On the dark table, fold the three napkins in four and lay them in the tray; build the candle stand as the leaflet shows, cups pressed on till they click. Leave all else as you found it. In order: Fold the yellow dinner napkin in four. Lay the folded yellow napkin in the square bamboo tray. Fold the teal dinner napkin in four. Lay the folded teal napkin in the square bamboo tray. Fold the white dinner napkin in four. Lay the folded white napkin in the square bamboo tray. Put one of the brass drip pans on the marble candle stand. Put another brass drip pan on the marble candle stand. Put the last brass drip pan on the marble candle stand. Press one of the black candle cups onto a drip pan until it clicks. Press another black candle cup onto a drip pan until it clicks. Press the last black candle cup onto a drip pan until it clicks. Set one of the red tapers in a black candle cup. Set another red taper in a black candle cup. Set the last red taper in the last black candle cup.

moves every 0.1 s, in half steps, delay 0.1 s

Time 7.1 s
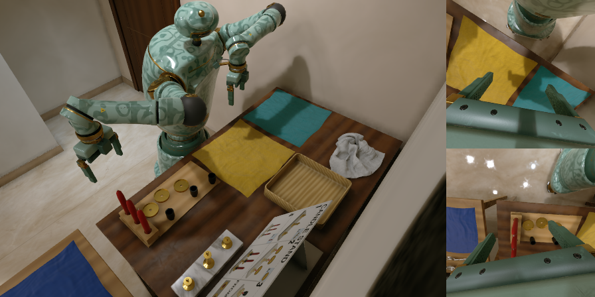C546 R405667393500600500542500591110e474626410 L511679498500600501542499591110e553617556

hold
R499496502 L497494501e496488505
R497486501e497486503 L497484501e482464509
R495472502e493472508 L497470501e473444512
R495460502499500497500e492460512 L497458503499500497500e470436515
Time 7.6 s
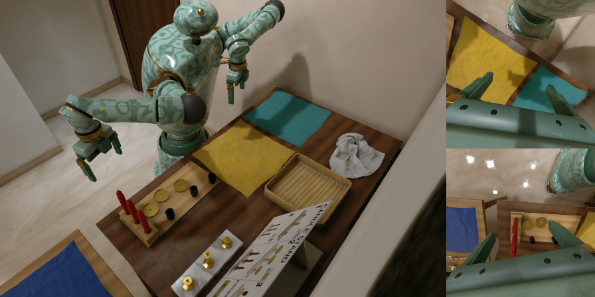C546 R405665393500600500542500591110e474625410 L510677498500600501542499591110e551613557

R497450501e493454514 L497448503e469434517
R499452502e495456515 L497450501e474442514
R499458502e497460514 L500458500e480450510
R500458500e495460513 L500458500e480450508
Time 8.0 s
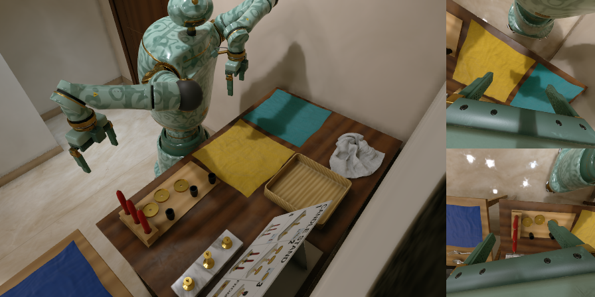C546 R405655393501600499542500591110e472616413 L510666498501600500542499591110e544599560

R500456500e495460513 L499456502e480450508
R499456502e496460511 L499456502e482452509
R499456502e495458513 L500456500e483454507
R500458500e496460511 L500458500e483456507
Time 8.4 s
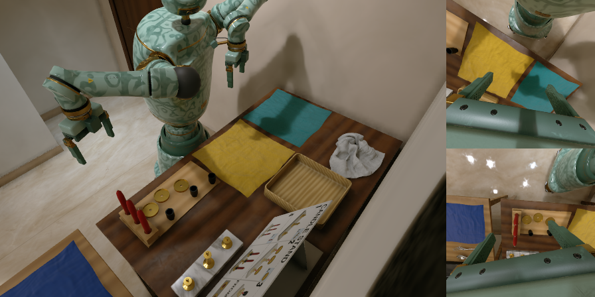C546 R405645393501600499542500591110e471607416 L510657498501600500542499591110e540588562

R500464500e497466509 L500464500e485460506
R500462500e497466509 L500464500e488460504
R502458501e498462512 L500460500e485458506
R500462500e499464510 L499462502e488460504
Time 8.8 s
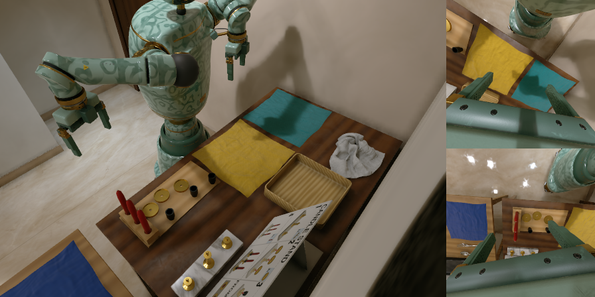C546 R405637393501600499542500591110e471599418 L510648498501600500542499591110e537579563

R500466500502500501500e499468508 L499466502e490462503
R500470500e499470508 L503472499499500502500e491462501
R502482501499500502500e502482505 L503484499e494476500
R502494501e503496503
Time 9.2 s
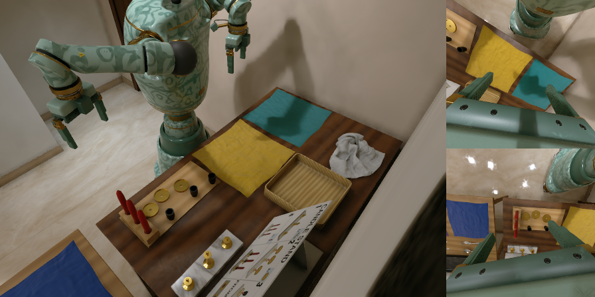C546 R405630393501600500542500591110e470591420 L510641498500600500542500591110e534571564

R503498499500500500500
hold
hold
hold
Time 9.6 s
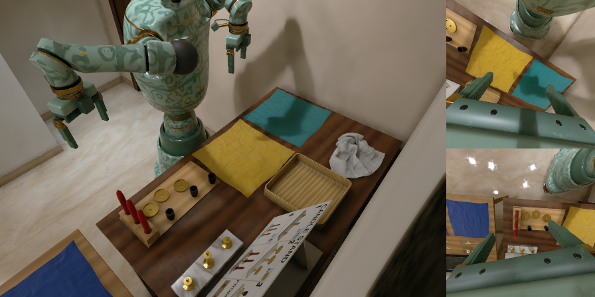C546 R405630393500600500542500591110e471591420 L511642498500600500542500591110e534570564

E506501
E527507
E558515
E585522
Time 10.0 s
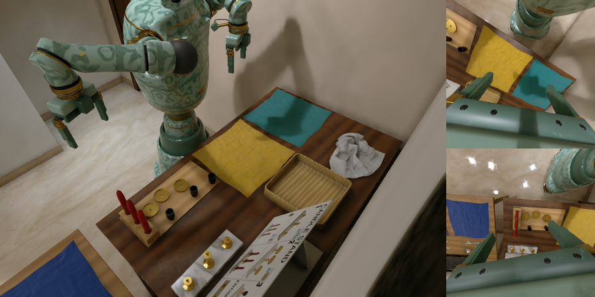C546 R405630393500600500542500591110e471591420 L511642498500600500542500591110e534570564

E596525
E585522
E556514
hold
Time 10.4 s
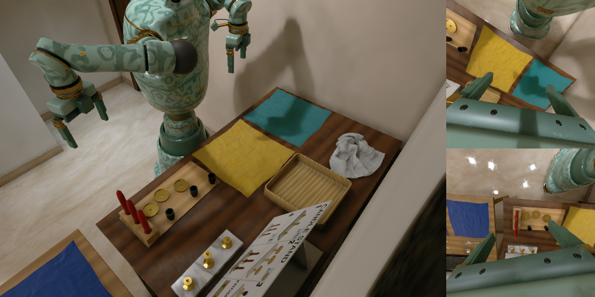C546 R405630393500600500542500591110e470591420 L511641498500600500542500591110e534570564

hold
hold
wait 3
B500500499
B500498490
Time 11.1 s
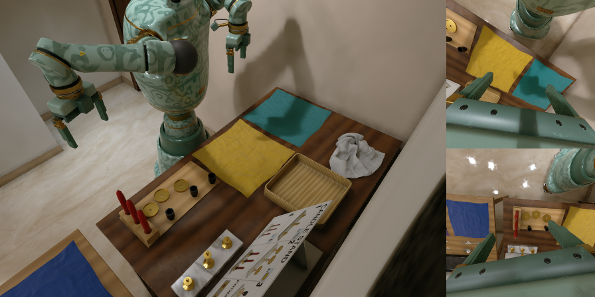C546 R405630393500600500542500591110e470591420 L511641498500600500542500591110e534570564

B499494474
B497490457
B496488444
B496486438
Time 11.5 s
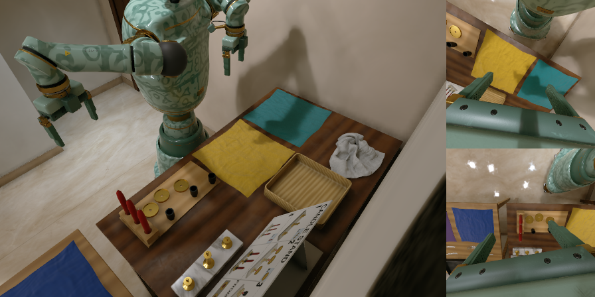C546 R394629394500600499549501587110e460591416 L506642491500600500549500587110e534570555

B497486437
B497487442
B497490453
B498493469
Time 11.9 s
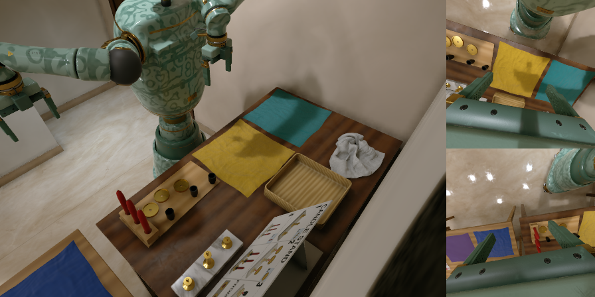C546 R362630399500600500564500577110e433590410 L491641474500600500564500577110e531570533

L502498504500500500500 B499497487
hold
L503500502
hold
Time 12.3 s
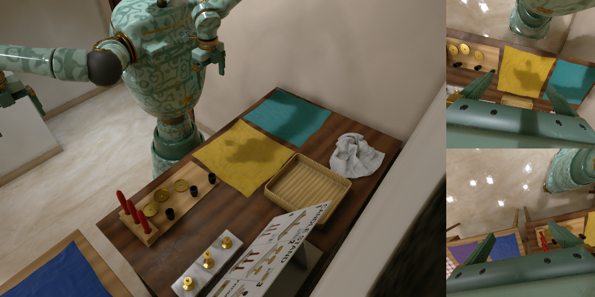C546 R353630402500600499568500573110e424590409 L486641470500600500568499573110e529570526

hold
hold
hold
hold
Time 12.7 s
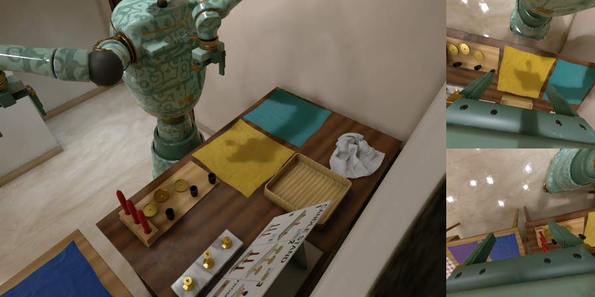C546 R353630402500600500568500573110e424591409 L486641470500600500568500573110e529570526

L502502504500506500500
L507508511500512500493
L514516520500520500500
L521522524500528500494
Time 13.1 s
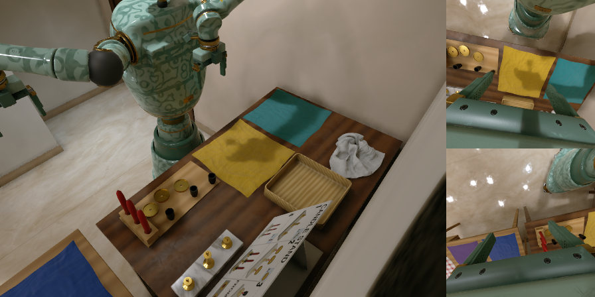C546 R353630402500600500568500573110e424591409 L487642471500600500571500570103e530571526

L524526527500534500500
L524526530500536500494
L524526530500536500500
L524526530501534498494
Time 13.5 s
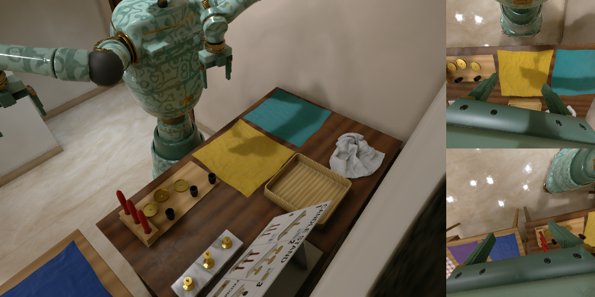C546 R353630402500600500568500573110e424590409 L491648476500600500586500551091e538576530

L526526531501534498500
L525526528500536500495
L525528528500536500500
L526528531501536498494
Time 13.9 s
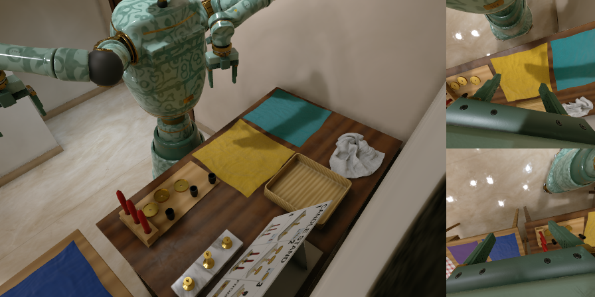C546 R353630402500600500568500573110e424590409 L497653483500600500596500526080e545583535

L526526531501536498500
L524526530500534500494
L524526530500534500500
L525526528500536500495
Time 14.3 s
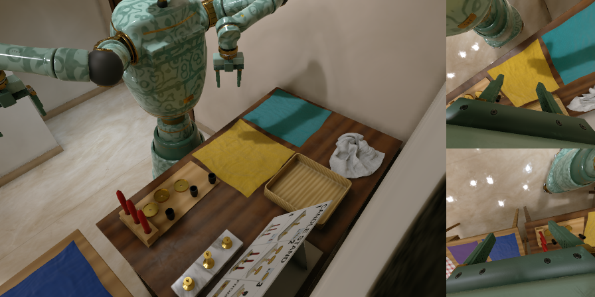C546 R353630402500600500568500573110e424590409 L502660489500600500600500499068e552591541

L525526528501536498500
L524526530501534498494
L524526530500536500500
L524526530500536500494
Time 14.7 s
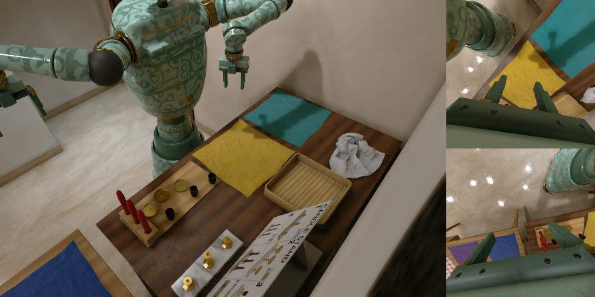C546 R353630402500600500568500573110e424590409 L508665495500600500596500472057e556599548

L526528531501536498500
L524528530501534498495
L523526529500534500500
L522522526500532500500
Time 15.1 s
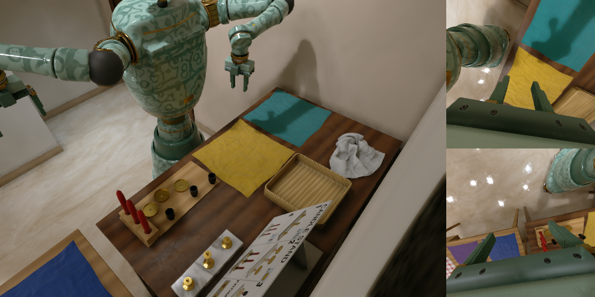C546 R353630402500600500568500573110e424590409 L513671502500600500585500447046e560607557

L518518522500524500500e503528527
L511512513501514498500e504520518
hold
L502500501500502500497
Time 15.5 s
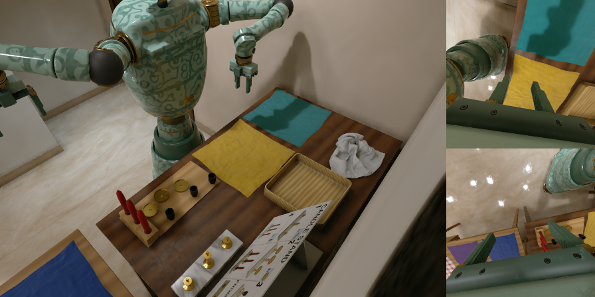C546 R353629403500600500568500573110e424590409 L517676506500600500574500433046e561613563

hold
hold
L499498502
hold
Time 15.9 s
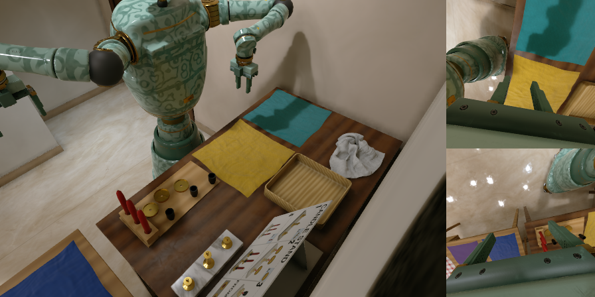C546 R353630402500600500568500573110e424590409 L517676506500600500573500432043e561613564

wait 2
E508502
E530505
E555509
E569511
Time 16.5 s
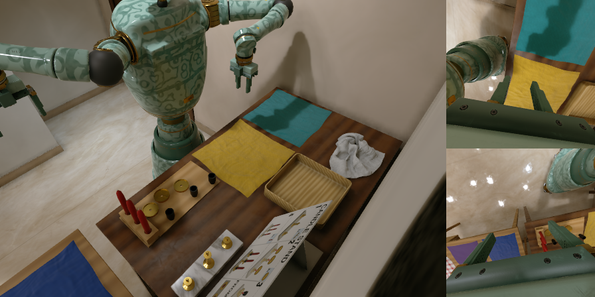C546 R353630402500600500568500573110e424590409 L517676506500600500573500432043e561613564

E561509
hold
hold
hold
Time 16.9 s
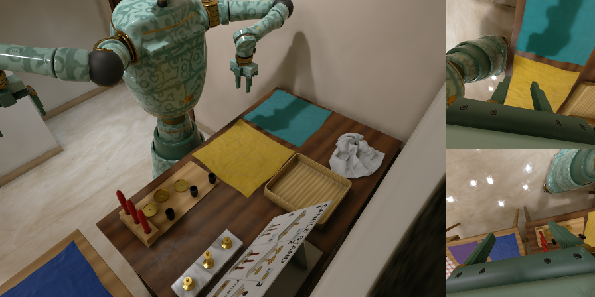C546 R353630402500600500568500573110e424590409 L517676506500600500573500432043e561613564

hold
hold
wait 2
R512496489496498501500
R527490473490496504497
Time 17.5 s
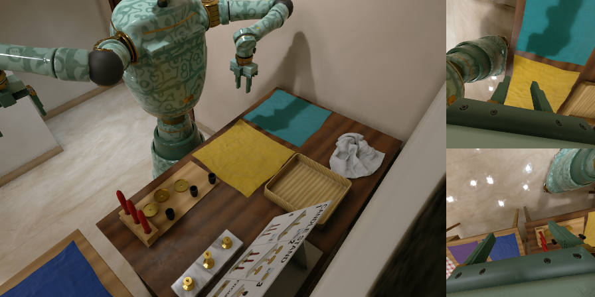C546 R353630402500600500568500573110e424590409 L517676506500600500573500432043e561613564

R548484451483492508500
R567478434474488510496
R577476424470486511500 L500500500
R579476423470486511500
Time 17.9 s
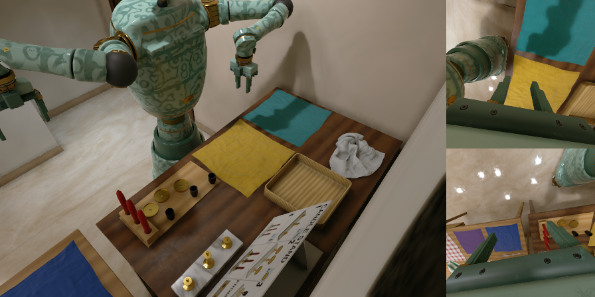C546 R363626392495599486563514576104e434594412 L517676506500600500573500432043e561613564

R580478424470484511500
R578480426467484511496
R578480429467484511500
R578480431467486511500
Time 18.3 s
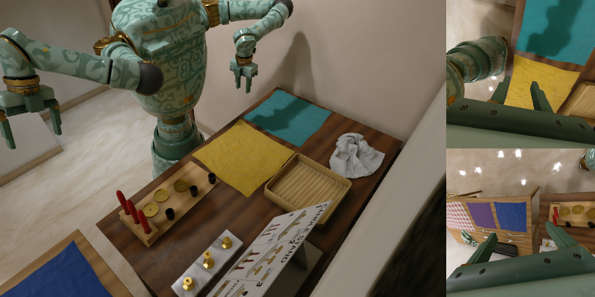C546 R381621376489592463552537577100e447605417 L517676506500600500573500432043e561613564

R577482433467486511500
R575484437467484511495
R572484440467484511500
R572484442467486511500
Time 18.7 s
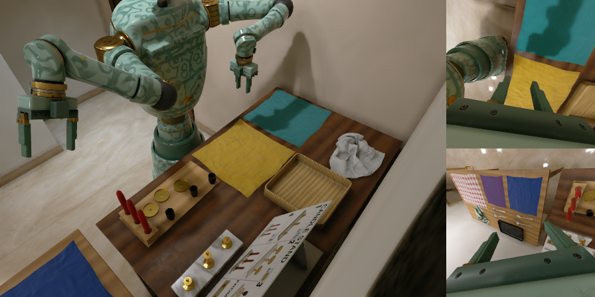C546 R398617361486580441539559570095e453622420 L517676506500600500573500432043e561613564

R571484444467486511500
R570484447467484511496
R569486451468484513500
R569486454468484513500
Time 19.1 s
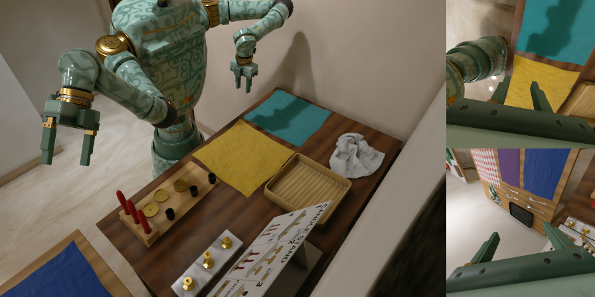C546 R414614349487562423526578558091e449640421 L517676506500600500573500432043e561613564

R567488458465484513500
R564488460465484513495
R564486463467484511500
R564486466467484511500
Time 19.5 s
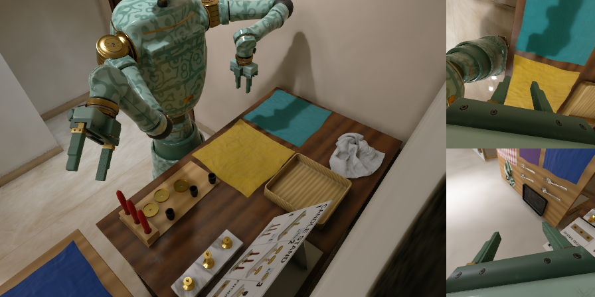C546 R429612340491541409512591540086e443653423 L517676506500600500573500432043e561613564

R562488470465484513500
R562488473465484513496e475538512
R559488476467486511500e476534509
R558488480467486511500
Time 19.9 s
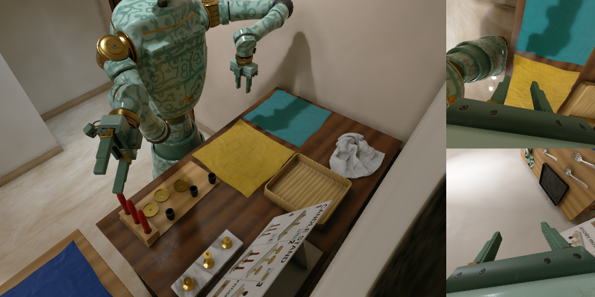C546 R444610333500518402500598518082e440661426 L517676506500600500573500432043e561613564

R556488484465484513500
R554490488468484513493
R556496493484478506500
R558502498503472500495
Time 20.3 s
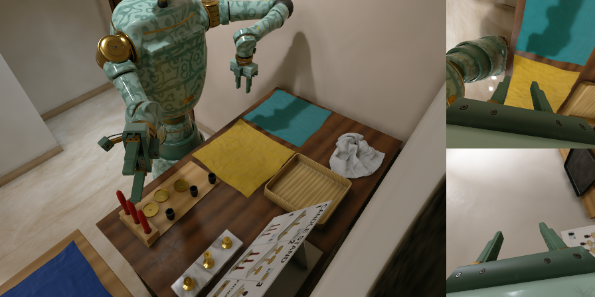C546 R457608329510495401490599494075e435667428 L517676506500600500573500432043e561613564

R563508507514470498500
R571514516517468498495
R578522523519468497500
R582526531520468498495
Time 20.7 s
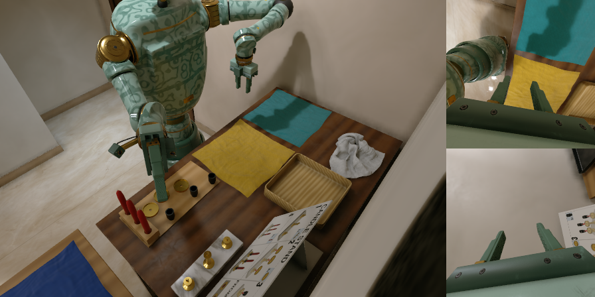C546 R471610331532502405491600499065e434665426 L517676506500600500573500432043e561613564

R586530538520468498500
R587532545520468498495e510498505
R590536551520468498500e510500508
R588538555519468497495e532500523
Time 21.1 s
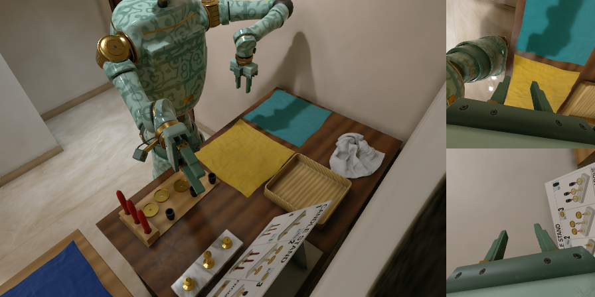C546 R490617338553514416492599512055e437664427 L517676506500600500573500432043e561613564

R592542562520468495500e562498547
R590542566520468498495e575490561
R586542568520470498500e569484561
R579540566517472498500e558482555
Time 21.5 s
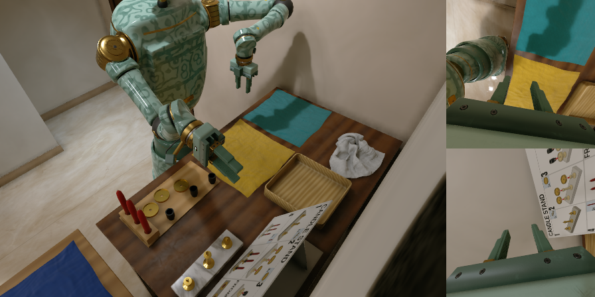C546 R509626351571524434489597524045e448663435 L517676506500600500573500432043e561613564

R559530549513478499500e541486539
R535518530510486499500e523490522
R515508516e509494510
R503500506e503498503
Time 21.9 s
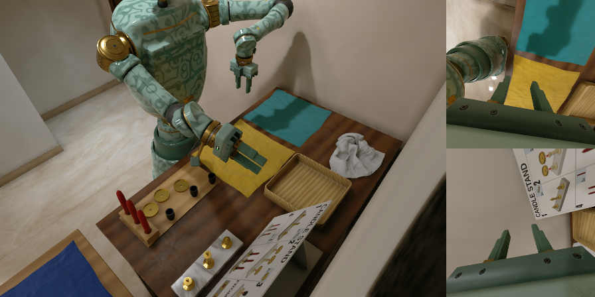C546 R523632362581529450486594532045e458660444 L517676506500600500573500432043e561613564

hold
hold
hold
hold
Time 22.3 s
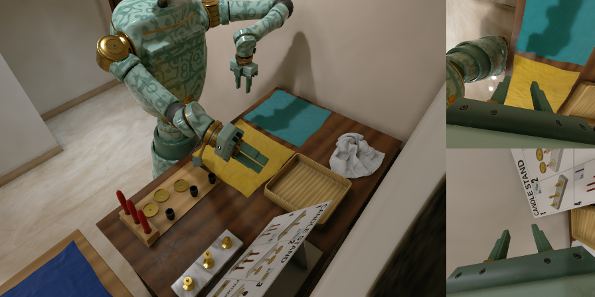C546 R523633362582530450486594532045e458660445 L517676506500600500573500432043e561613564

hold
R497498500
hold
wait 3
R499496499497502503500
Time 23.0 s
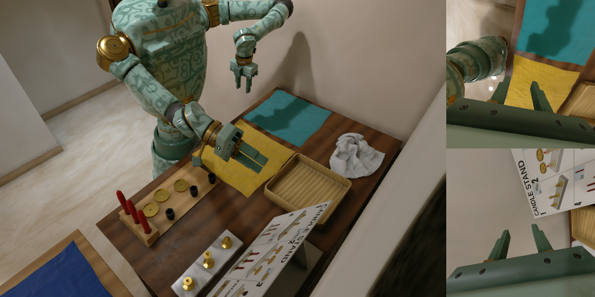C546 R523632362582530450486594532045e458660445 L517676506500600500573500432043e561613564

R500490494491504508500
R501480489487508512500e496494487
R501472483481512518500e494492481
R500466479474516521500e494490478
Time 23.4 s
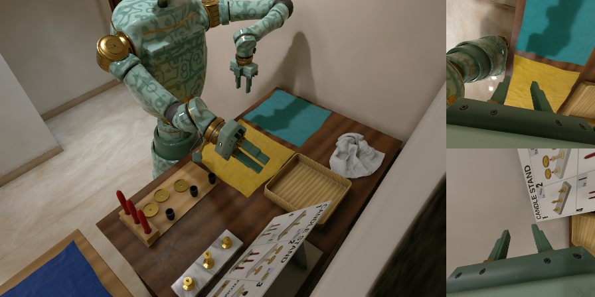C546 R523630360577531444480595526045e458659443 L517676506500600500573500432043e561613564

R498456477466522525500e493488477
R495442477458526528500e491484473
R494428478451526529500e489482470
R494416484442528531500e487480465
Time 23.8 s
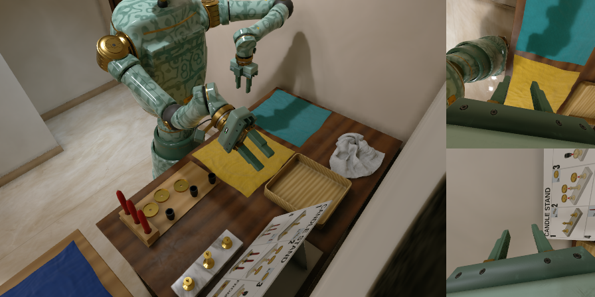C546 R523619355560526424464593504045e456656438 L517676506500600500573500432043e561613564

R496404493433530531500e485478465
R500394506425530531500e483478464
R507388523416526533500e479476462
R519396542412522534500e476478462
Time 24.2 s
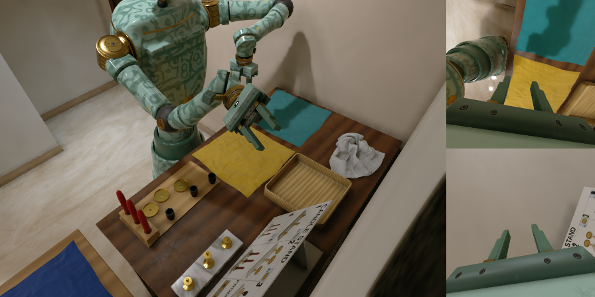C546 R523598355538492408441575470045e453651430 L517676506500600500573500432043e561613564

R531406564408518535500e473476462
R544428581403514539500e469476460
R558458590403508545500e466476460
R567496594404504549500e463478463
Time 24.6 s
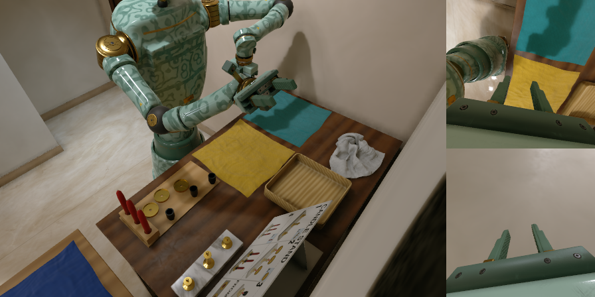C546 R531580370536442427420522444045e448646422 L517676506500600500573500432043e561613564

R571536590408500554500e462478464
R569570578417496557500e462476467
R561594564425494557500e465472470
R547608546434492555500
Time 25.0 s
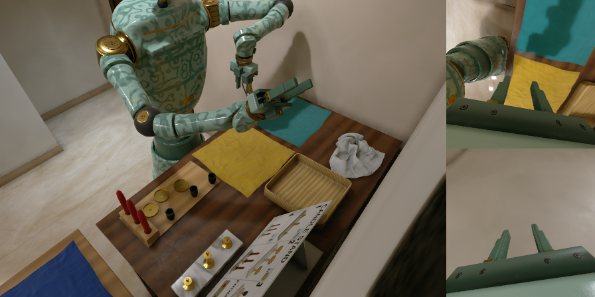C546 R546591388564428472426453452045e440641415 L517676506500600500573500432043e561613564

R536618527441492554500
R522622507448494553500
R508618488457496550500
R494612476462498548500
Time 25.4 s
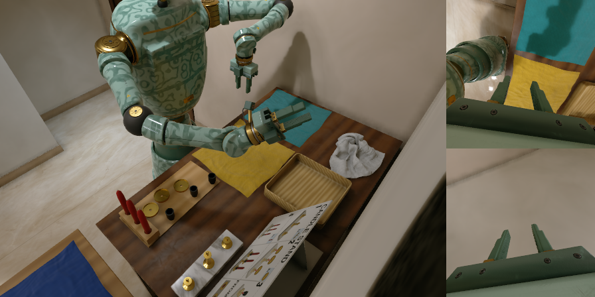C546 R553617392588453501455413479045e435635410 L517676506500600500573500432043e561613564

R486600470468500542500
R482584465473502536500
R480570467479504530500
R480550472485504522500
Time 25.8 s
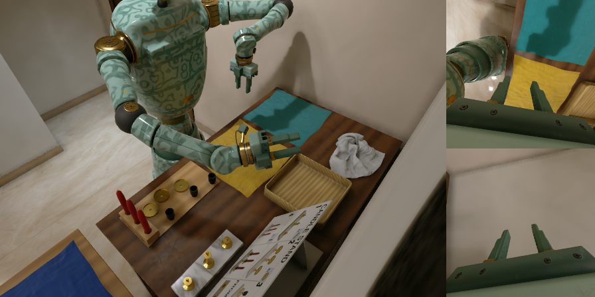C546 R549638385598483508482402501045e431630407 L517676506500600500573500432043e561613564

R485532481489502515500
R493516490
R497504497498500504500
hold
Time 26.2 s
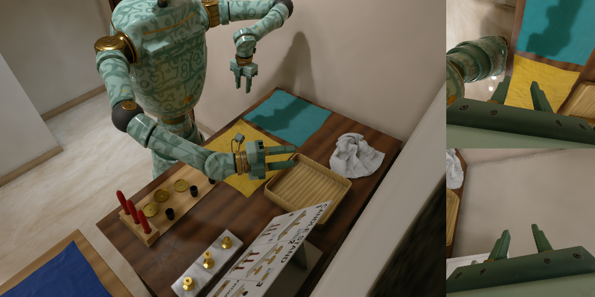C546 R547645381599492507492401508045e429629406 L517676506500600500573500432043e561613564

hold
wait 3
R500500503
hold
hold
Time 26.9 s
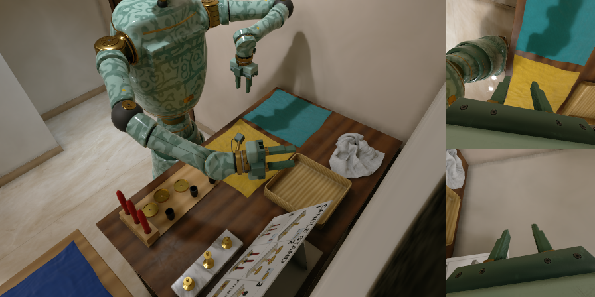C546 R547645381600493507492401508045e429628406 L517676506500600500573500432043e561613564

R500498500
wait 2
R500500500500502500500
R503502497494504503500
R506508492486508505500
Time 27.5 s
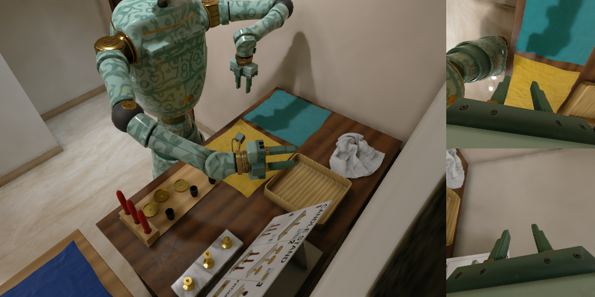C546 R547645381600493506493401508045e429628406 L517676506500600500573500432043e561613564

R509514486478514509500
R512524484472518514500e504500502
R514530482465520521500e507496502
R511538482458520528500e508496503
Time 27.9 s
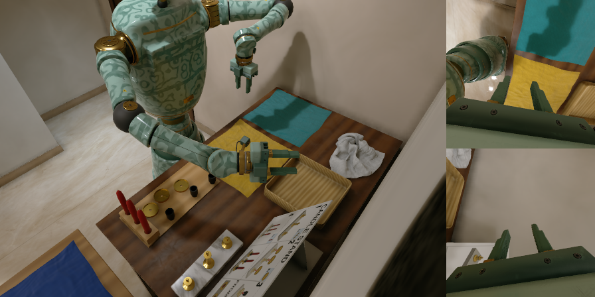C546 R550649377600502496503404526045e430629407 L517676506500600500573500432043e561613564

R508548485453516537500e510496505
R501558489450512546500e511496503
R495566494448506553500e511496503
R487572506448498561500e513496505
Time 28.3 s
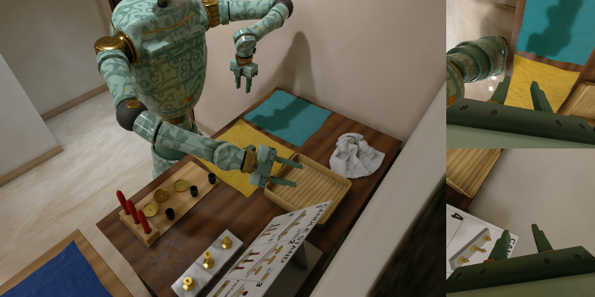C546 R551661374594526480533424557045e432628408 L517676506500600500573500432043e561613564

R476578522449486568500e513494505
R466576534451474574500e514494506
R455576546455460576500e514494506
R448570556461448576500e517494506
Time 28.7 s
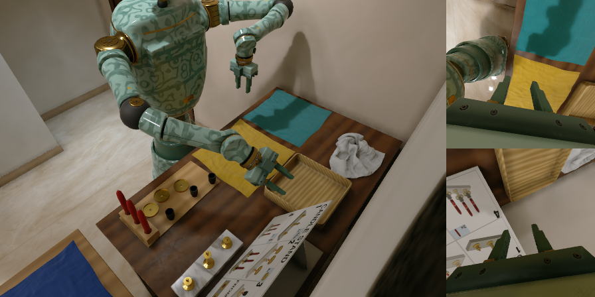C546 R545677379575561474549474583045e435627409 L517676506500600500573500432043e561613564

R441560562467438574500e517494506
R435550568474430570500e514494506
R433536569480426564500e517494506
R433526566486424559500e515496508
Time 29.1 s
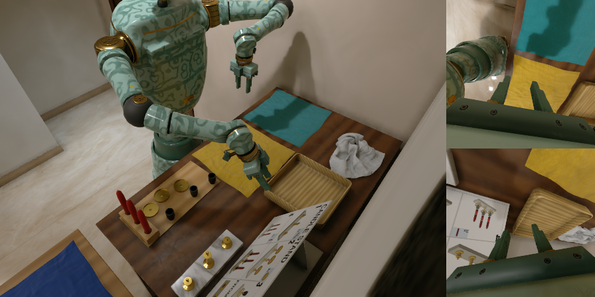C546 R532690392544588485508513599045e437626410 L517676506500600500573500432043e561613564

R438516559493424552500
R443508550499428544500
R448502544500436535500
R456498535502446528500
